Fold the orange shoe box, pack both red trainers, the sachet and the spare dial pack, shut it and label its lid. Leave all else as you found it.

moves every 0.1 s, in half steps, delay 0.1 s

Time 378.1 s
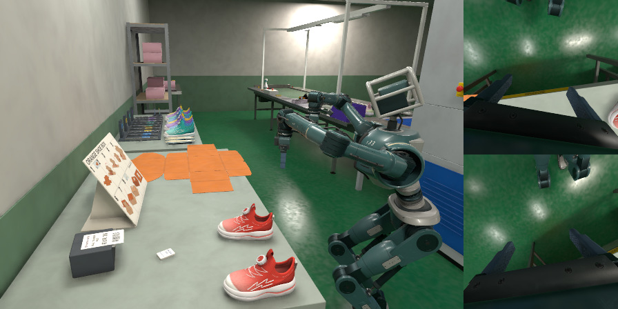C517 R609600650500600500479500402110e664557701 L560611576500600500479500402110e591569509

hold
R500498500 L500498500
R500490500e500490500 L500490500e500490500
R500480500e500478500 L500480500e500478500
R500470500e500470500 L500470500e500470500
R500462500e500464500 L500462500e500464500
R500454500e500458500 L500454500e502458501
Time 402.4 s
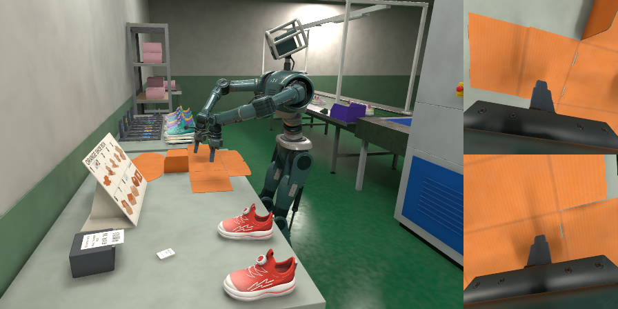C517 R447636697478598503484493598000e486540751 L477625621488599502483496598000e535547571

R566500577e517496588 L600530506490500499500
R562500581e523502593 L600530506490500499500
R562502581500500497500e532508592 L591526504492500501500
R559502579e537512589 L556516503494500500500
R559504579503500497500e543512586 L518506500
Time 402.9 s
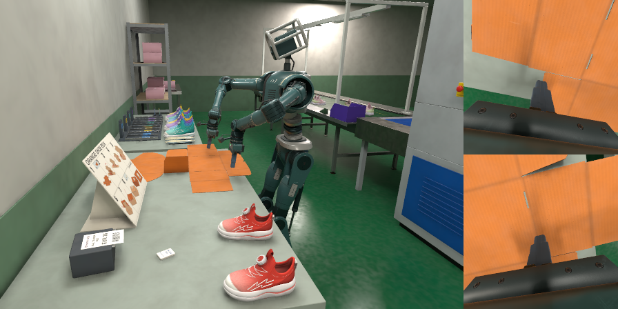C517 R466635717482598504483493598000e492538775 L504633623487599492483505598000e545550566

R558502580e551516585
R560502580e561514589
R560502580500502497500e569516582
R553502574e570512572
R535502545e545504543
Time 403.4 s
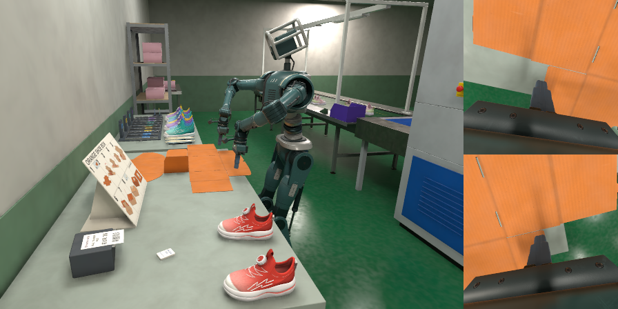C517 R482635739484599504484493598000e507542799 L506634623487599491483506598000e545551566

hold
hold
hold
R499500502
hold
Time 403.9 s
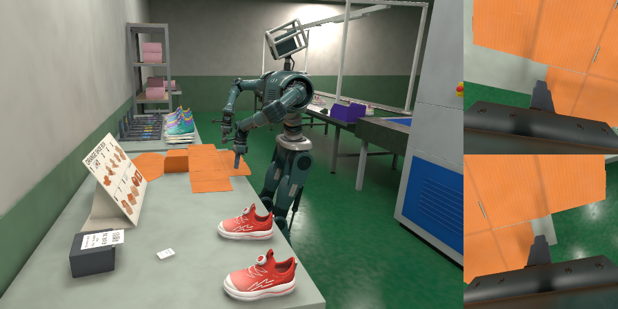C517 R486635745485599505484493598000e513542804 L506634623488599491483506598000e545551566

hold
hold
R457500495496500499500 L459500518500502503500
R414500490493498499500 L419500534498502506500e438504539
R397498489490498499500 L403502541498500506500e429504550
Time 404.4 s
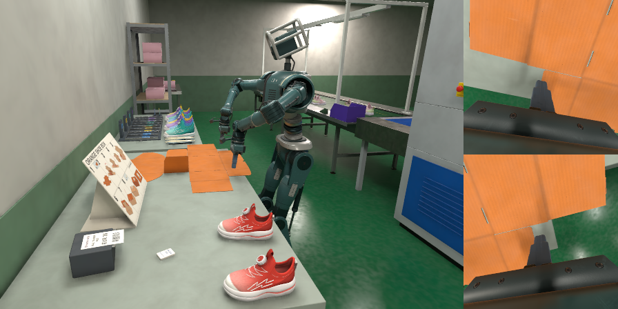C517 R480635744485599503484495599000e512542804 L500634625486599491484506598000e543551567

R400496488490500499500 L404500539499500507500e439508550
R401496487489500501500 L407498539499502510500e443504551
R400496488489500501500 L407500539498502509500e446504554
R401498490490500499500 L405500538499500507500
R400498488490500499500 L405500540499500507500
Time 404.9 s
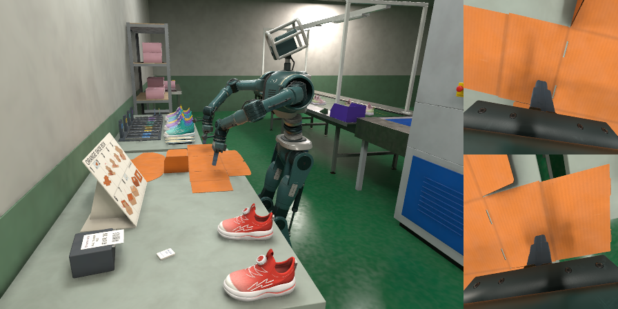C517 R452635741486599493484505599000e504542795 L474634636479597490484507598000e525553582

R400498488490500499500 L407500539498502509500
R400496488489500501500 L407500539498502509500
R403498491490500502500 L408500537498500509500
R406502491490500502500 L409498536499500507500
R431520486484500500500 L416500534499502507500
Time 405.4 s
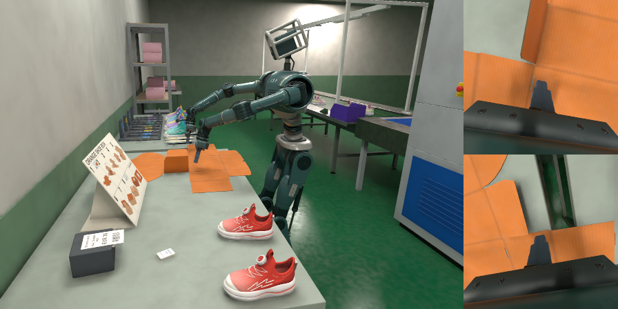C517 R425634738486598483484515598000e495549780 L448634647473596488484507598000e514556600

R455540482479500498500 L420500532499502507500
R478550486481500497500 L431514528499500507500
R492546488488500498500 L445544522499500507500
R498534493 L464560514
R501518496 L485552505
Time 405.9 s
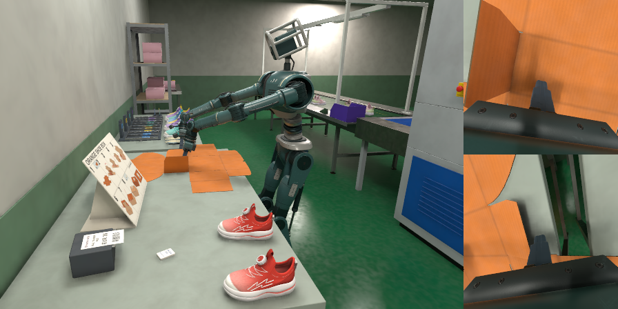C517 R416644734489594469484529594000e492563760 L430640655468594488484507598000e508561623

R501504493 L496532499
R502500486 L500514497
R502494476497500500500
R501482477494500500500
R501468480493500499500
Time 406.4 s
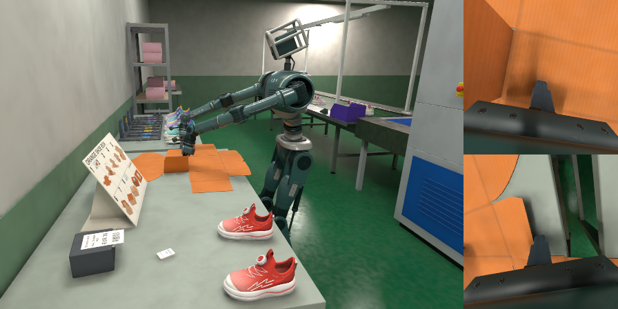C517 R417644730488594468484530594000e492564758 L429644655467594488484507598000e509565631

R504458474494500498500
R506456465
R507458458503500500500
R508464454507500501500
R507472448510500501500
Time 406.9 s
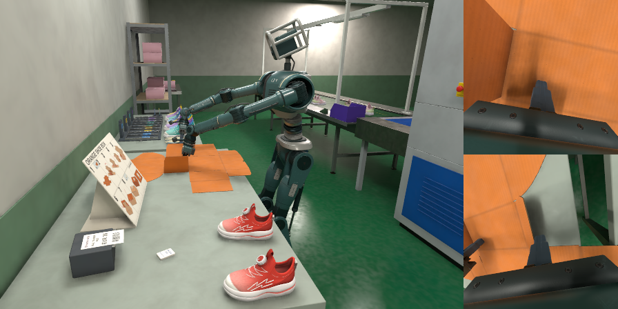C517 R418633722488593467484531594000e491557766 L429644655467594488484507598000e509565631

R508484438
R511500425
R512524418493498499500
R514552412484498497500
R512564421483500496500
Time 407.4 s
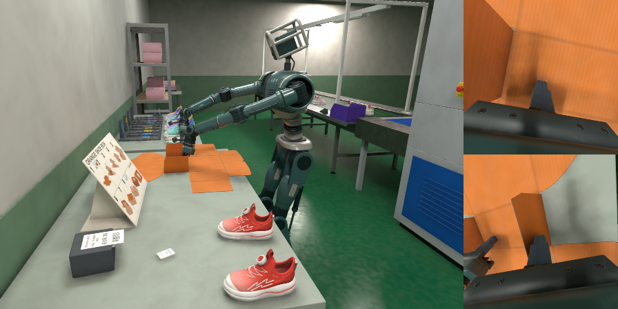C517 R421633703488593466484532593000e489554758 L429644655467594488484507598000e509565631

R508558441488500498500
R503542466493502499500
R502520486
R498488506503500500500
R491448532509500502500
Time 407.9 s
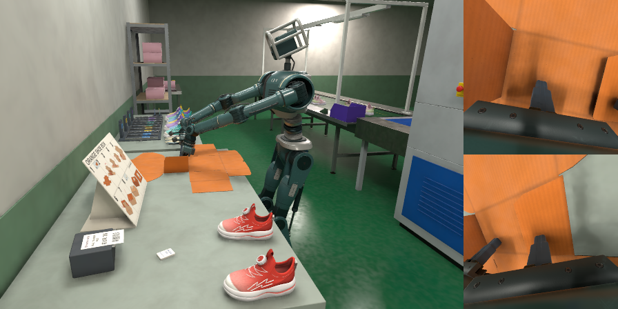C517 R424643692490591459485539591000e491565745 L429644655467594488484507598000e509565631

R490420552513500503500
R494412560516500503500e487424565
R507428566517498499500
R530454576520498496500
R552478584520498496500 L500504497
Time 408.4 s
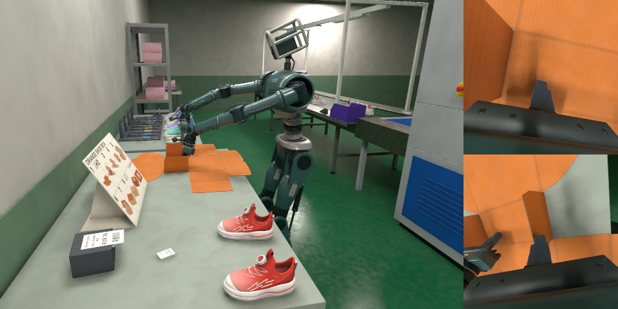C517 R424624707488595472484526595000e488549761 L429644655467594488484507598000e509565631

R564492586520498496500 L500484497
R572502579518500494500 L518470497500500497500
R573508565517500496500 L558468497501500490500
R578514556514498499500 L590474495503500484500
R583520547513498500500e528484553 L606476490503498481500
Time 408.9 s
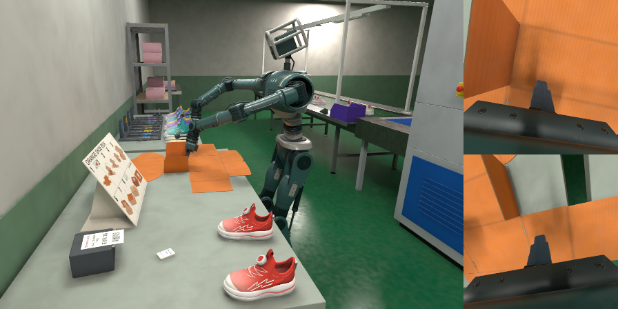C517 R442623727491599488484510598000e495539782 L437639655472595489484507599000e509561622

R589528544512500502500e530488549 L611478484503498481500
R593530539510500503500e532496548 L610484473502498486500
R594530538509500502500e533502544 L606490462502500488500
R595530536509500502500e532504540 L602496450
R595530536510500503500e539520541 L600500444501500496500e546484418
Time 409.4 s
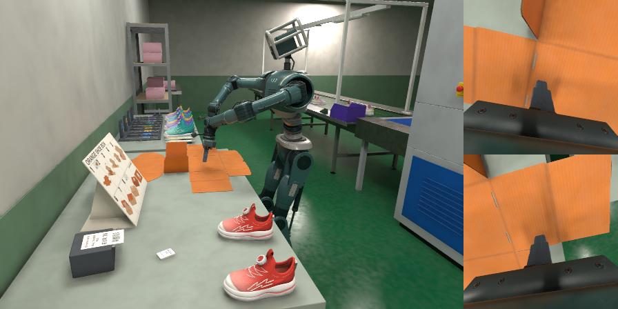C517 R467630739488599498483500599000e504537796 L466634648484598491485507599000e515556598

R592530536510500503500e542530541 L599502442501498496500
R584528534507502504500 L597502441
R548516517 L596502442500500497500
R516506506503500500500 L597502441500500494500
L596502442
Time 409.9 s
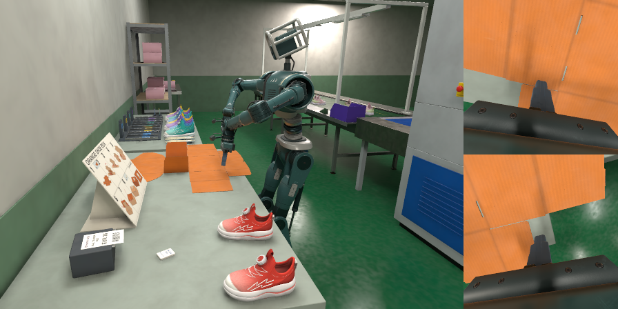C517 R487636746485599504484494598000e514542805 L492634632485599491484507599000e530553577

L587502448
L551500470
hold
L500502500
hold
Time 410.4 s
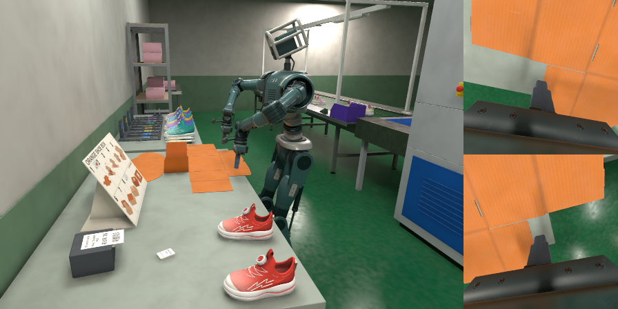C517 R487636746486599505484493598000e514542805 L506634624487599491484507598000e545551566

hold
R500506497 L499506502
R499534492 L497534510
R499560489 L494560519
R499556492 L496558515e478526520
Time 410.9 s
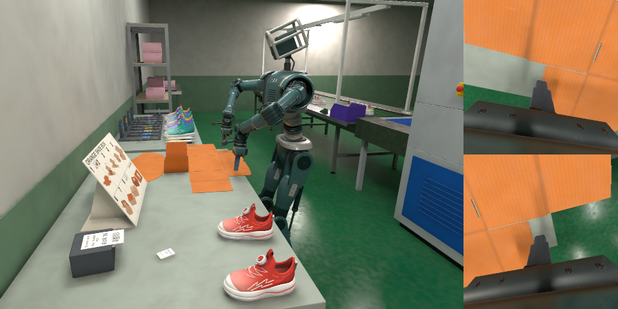C517 R487641745486599505484493598000e512544804 L506640625487599491484507598000e543553567

R501538493 L499540504
R503518487 L502518501
R504512480
R505510478 L503514500
R505506478
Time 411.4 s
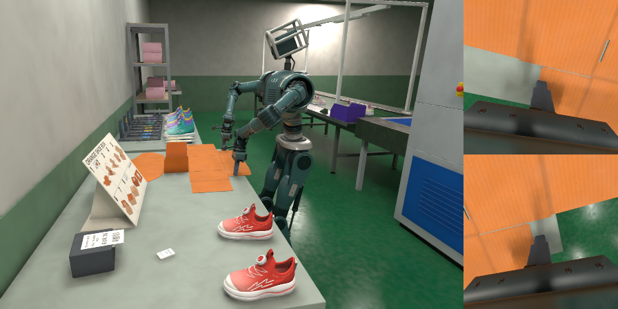C517 R487646744485599507484491598000e509548800 L505645626487599490484508598000e540557570

R504502483
R502498488
R503486487492500501500e503488505
R502474486486500498500e514482517
R502462479475498495500e531478534
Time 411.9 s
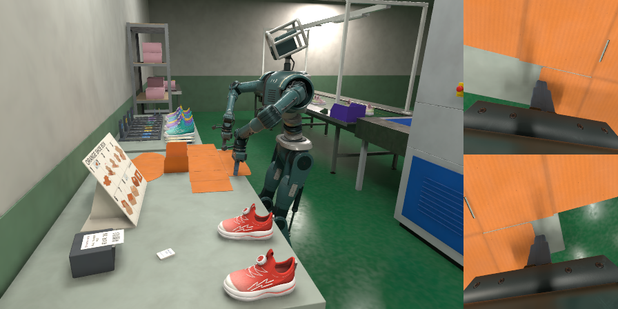C517 R487645743485599504484493599000e508547800 L505645626487599490484508598000e540557570

R503452471464498493500e543476542
R507452461460498495500
R505454457463500495500
R507458448473500495500
R510466435481500497500
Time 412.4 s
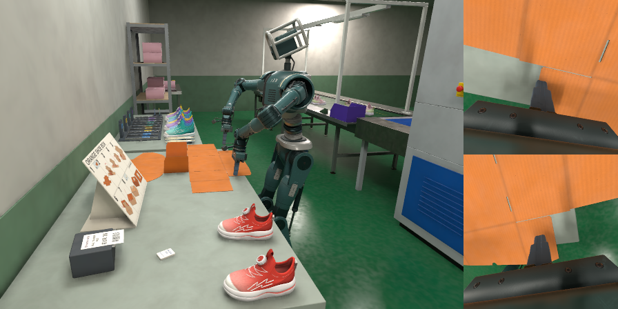C517 R488633734490596474484524596000e518543808 L505645626487599490484507598000e540557570

R512488418488500498500
R514512409491500498500e442518448
R514540407488500498500e442538438
R514558412487500497500e454554440
R510558435490500497500e469550450
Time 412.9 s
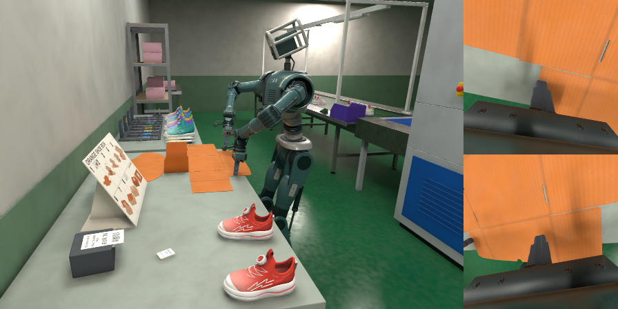C517 R492636711492593463484535592000e507547798 L505645626487599490484507598000e540557570

R505546457493500499500e483538465
R502528479
R500504497502500501500
R496460517510500503500
R493422533519500503500
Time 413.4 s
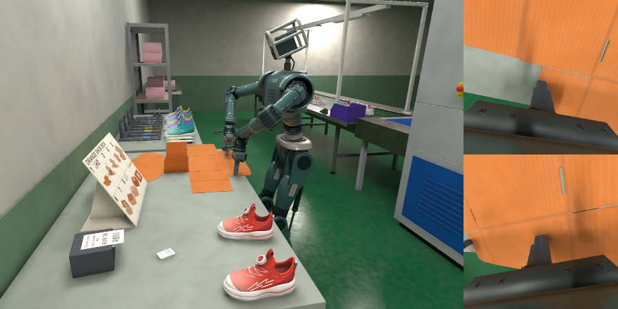C517 R494643704492592461484537591000e502555790 L505645626487599490484507598000e540557570

R492406540523500504500e500430518
R493408536526500504500
R498430512529500503500
R504454480533500504500
R507486451537500505500
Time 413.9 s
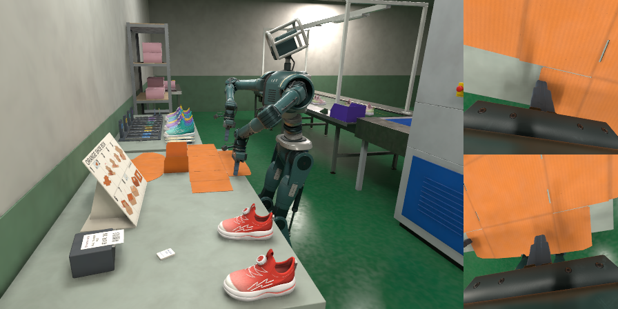C517 R493621710488598483484515597000e501541792 L505645626487599490484508598000e540557570

R509518437535500506500 L502510501
R507558451524500502500e460528390 L502494501
R502588476512500502500e483544433 L503480497
R501602493 L504484480
R501602498 L506502465
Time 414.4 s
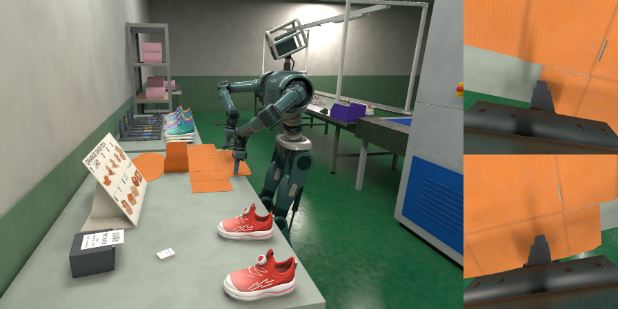C517 R494634699485599505483493598000e488545764 L506643625487599491484507598000e541556570

R500576500 L504520474
R500546500 L501526493
R499520502 L499518510
L497510519
L498508521
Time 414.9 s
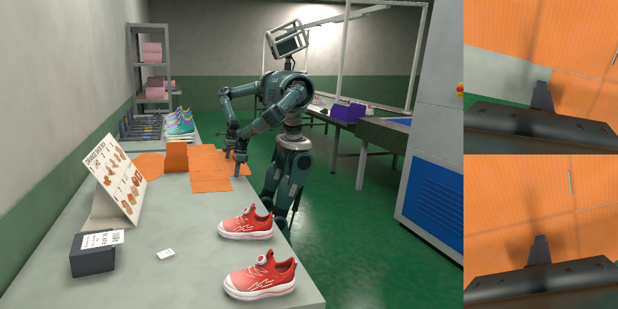C517 R494646699484599505483493598000e489555760 L506645621487599489484508598000e544556568

R500516500 L498504521504500498500
L497502516
L497496510
L497486510509500502500
L498474512513500503500
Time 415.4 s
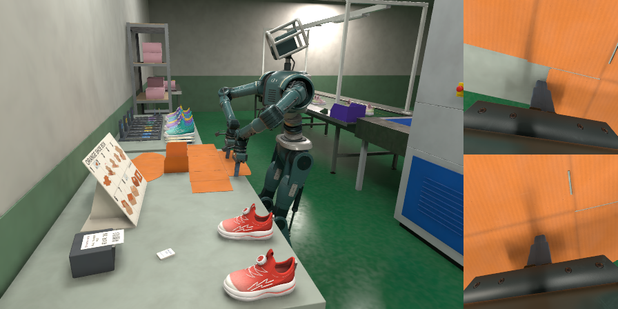C517 R494646699484599505483492598000e489555761 L506645623488599490483508598000e542557569

L496462517525502505500
L494454526536502504500
L493452539540500505500
L490454552539500507500e530482483
L489460569532502506500e498488499
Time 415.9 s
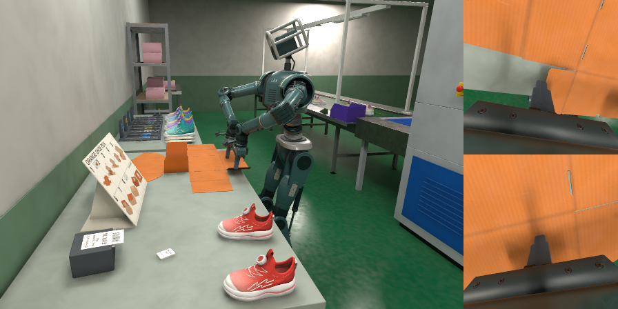C517 R494646699484599505483492598000e489555760 L506634627484597515483482597000e553551562

L484470568517500504500
L485488579512500502500
L485512589510500501500
L484540594512500502500
L483558588513500503500e449554551
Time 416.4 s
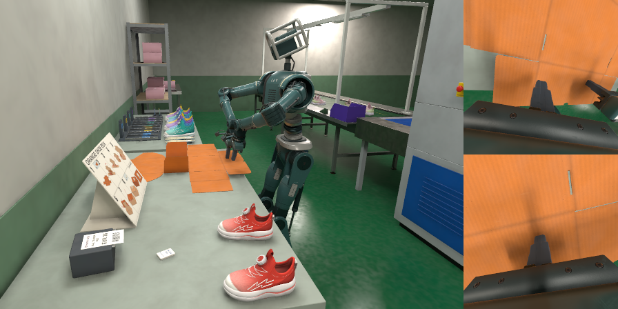C517 R494646699484599505483493598000e489555761 L502631649481594530485467593000e544554567

L487558568512500502500
L492548543507500501500
L494528519
L499504502
L500464482494500500500
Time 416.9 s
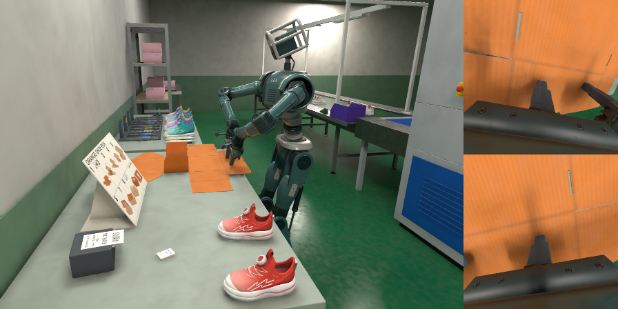C517 R494646699484599505483493598000e489555761 L500643662480591536485461591000e536565577

L503430466488500498500
L505414460484500497500e503438471
L510418461484500497540e502440479
L526438467477500496540
R499512502 L543462474469500497540
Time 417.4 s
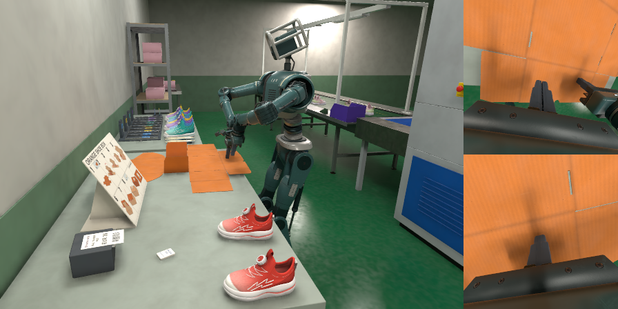C517 R494646699484599505483493598000e489555761 L502624653481595524484473595005e537554572

R499496502 L554480480466498497540
R499472502e496478505 L553490484467498498532
R499438502496500499500e496456517 L532496490480500499500
R500418503494500498500 L511498496
R499412504493500499500
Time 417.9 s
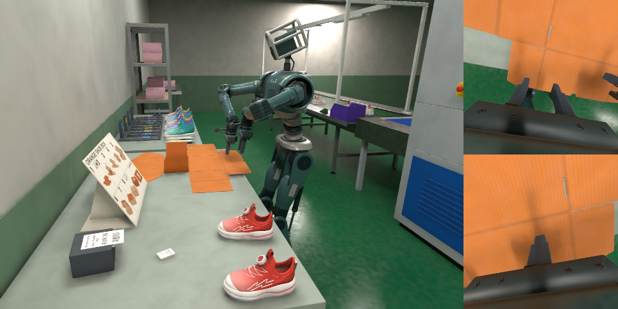C517 R494637699485599503483495598000e489550762 L513619649482598501484496599050e531550575

R495414509493500502540
R480420520495500506540
R466430531495500512540e518450552 Le500500500
R451440542496500517540e525458558
R441448547495500522540e531464563
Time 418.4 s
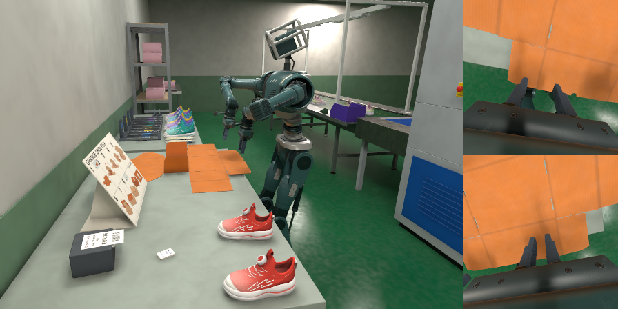C517 R488615704479598497483500599022e492537775 L513619649483598501484496599050e531550575

R439452550496500523538
R443456549498500521500
R465474528497500513500 L500502500
R488492508499500504500
hold
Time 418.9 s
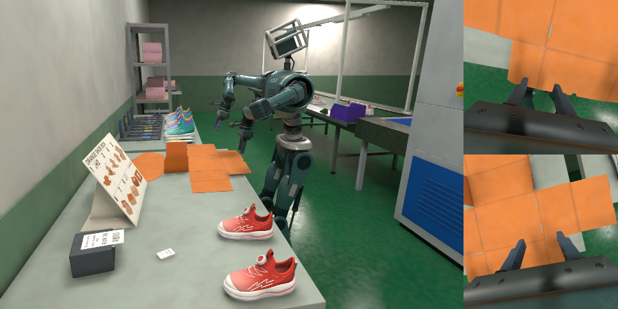C517 R476605715463593493483501599064e500530790 L513619649483598501484496599050e531550575

hold
hold
hold
R510526532494500492460 L489526464496500499460
R519550564489498485460 L477552428491500495460
R525558576487498481460 L473562417490500494460
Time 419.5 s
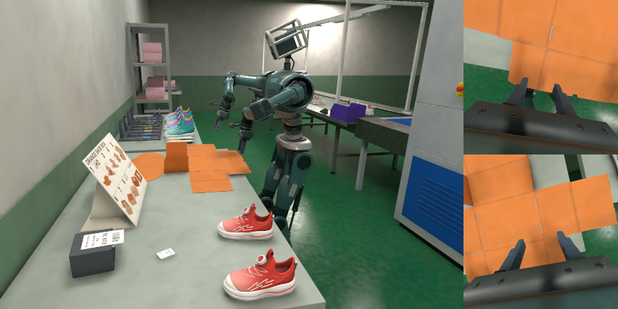C517 R476607718465593492483502599063e502531793 L512622646483599499484498599048e533550574

R527558576486498480460 L474564420490500494461e528502479
R524558573487498481460 L478572434493500496500e516508490
R526558572487498481464 L485578453494500498500
R534560568486498480500 L492566475
R540562561486498480500 L498544493
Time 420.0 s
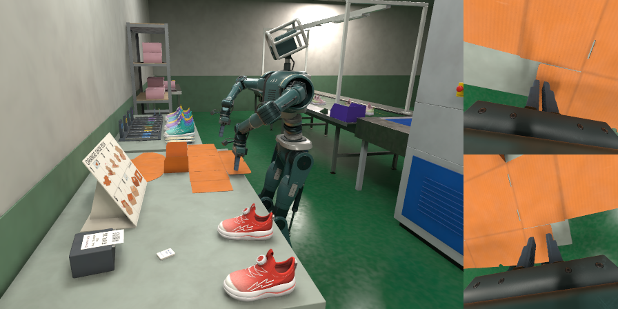C517 R483623738483596479483518597018e522538811 L506641627488599492484506598003e540554570

R554566548486496480500 L500522500
R564566533486494480500
R564566520484494481500e525524508
R558566509483496483500
R535564499481498489500
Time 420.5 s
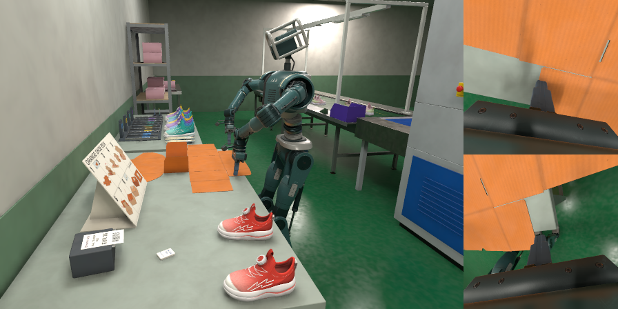C517 R499641750502594465484535592000e533543817 L505645626488599491484507598000e540556570

R511560483481498494500
R505536470488498498500
R504506464
R505470470504500501500
R501440480512500502500
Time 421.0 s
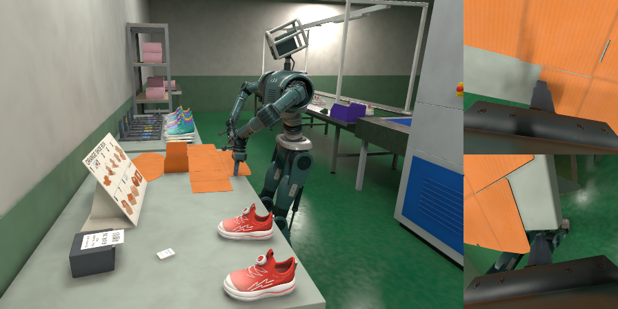C517 R505652745508588454485547587000e528549814 L505645626488599491484507598000e540556570

R502428476516500503500
R506430465517500501500
R508438454516500503500
R508450447514500502500e460494479
R508464441512500502500e444492471
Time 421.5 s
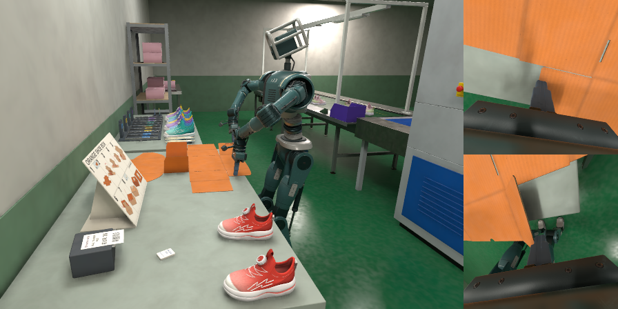C517 R506635738505594466485534593000e529544815 L505645626488599491484507598000e540556570

R509478440510500501500e439504461
R509498437503500500500e441514455
R510518432496500499500
R511542423487500497500
R513560417483500496500
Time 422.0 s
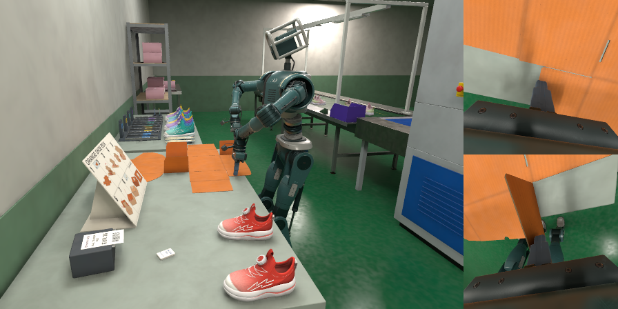C517 R508632721504596471484529594000e513546804 L505645626488599491484507598000e540556570

R510558432486500498500
R506546455490500499500e480536465
R501526477e488518480
R498502496500500500500
R487462515510500503500
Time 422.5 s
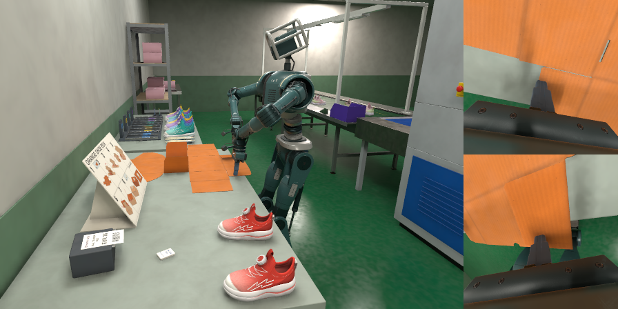C517 R511644706506592462485539591000e505558793 L505645626488599491484507598000e540556570

R477422533520500507500
R473404538523500507500e497432516
R473406532525502508500e492434506
R468428504528502510500e467454464
R459458471532500514500e438472419
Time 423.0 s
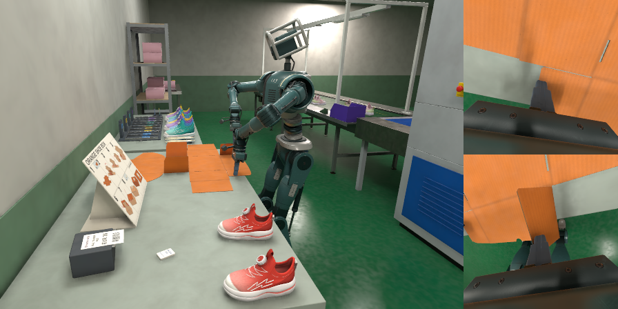C517 R506625713500597477484523596000e505545796 L505645626488599491484507598000e540556570

R451488443533500517500e426486374
R455514430530502517500e435500363 L503510500503500500500
R469554447521502512500e460524393 L510488498513500500500
R484588473510500506500 L521468494524500499500
R495604490 L536472491530500499500
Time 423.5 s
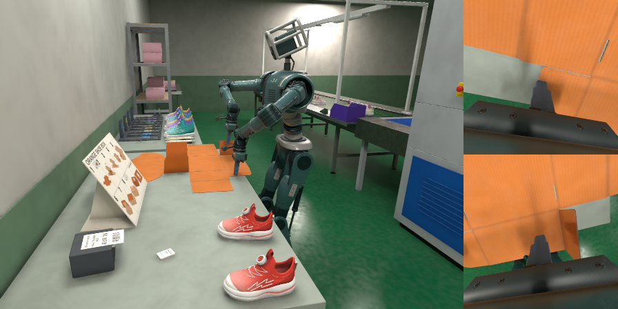C517 R495625700487599503484494599000e489543767 L506644626488599495484503599000e542555569

R501600498 L547492488531502497500
R502562501499500502500 L533504492521502497500
R500522503 L510502498507500498500
L502500501
hold
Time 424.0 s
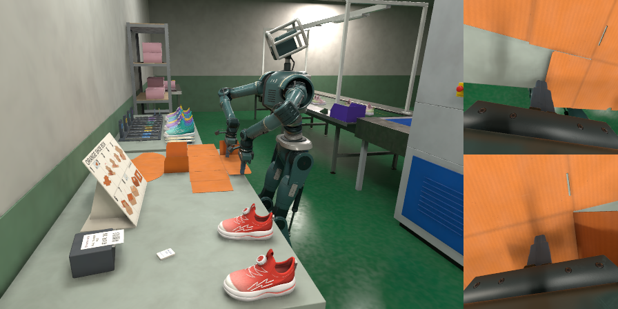C517 R494644699485599505484493598000e490556762 L514641624489598515485483597000e557551561

R500502500 L504500498503500500500
R498514499 L525506492514502496500
R500524500 L549510486526502494500
R501518498 L554514486531502495500
L545522491531502497500
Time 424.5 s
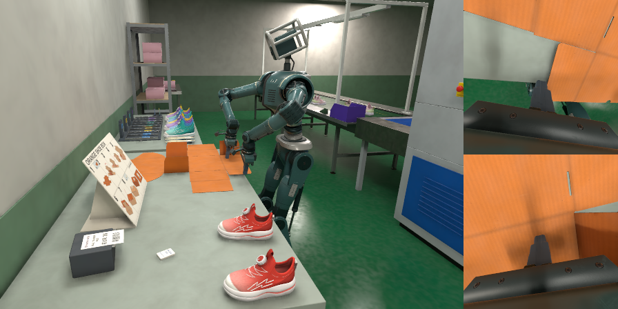C517 R494646699485599505484493598000e490557762 L520642622492596525485474595000e564549558

L523540504528500501500e514506499
L502550513523500501500e481520507
L495534527513502500500e472520508
L493506536e475514508
L493470530494500500500e492496501
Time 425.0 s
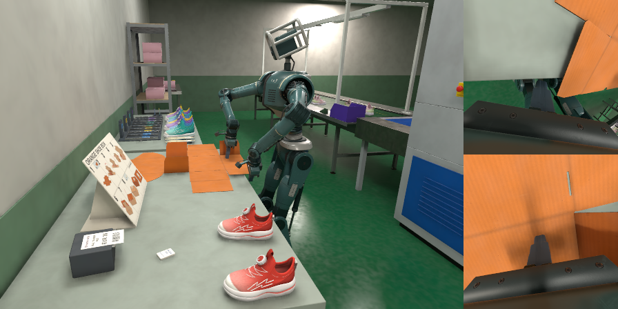C517 R494646699485599505484492598000e490557762 L525651624493588546486453587000e567552558

L494442519488498498500e504480495
L493430520484498497500
L493432530483500499500
L488440542484500497500
L489450551487500497500
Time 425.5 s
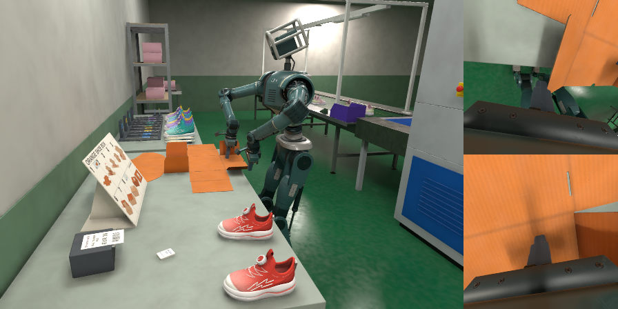C517 R494646699485599505484492598000e490557762 L524637631494593536485463592000e565548558

L489462556488500498500
L488478558491500498500
L487498562e426516534
L487518568503502500500e434528538
L485542576513502503500e447544541
